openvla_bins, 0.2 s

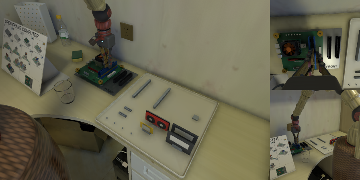R -146 -141 919, 0 74 68, 81 40 -44, 5. Base. Camera 1379, 0 -73 -68

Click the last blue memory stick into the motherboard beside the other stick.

128 130 130 128 128 128 0 128 128 128
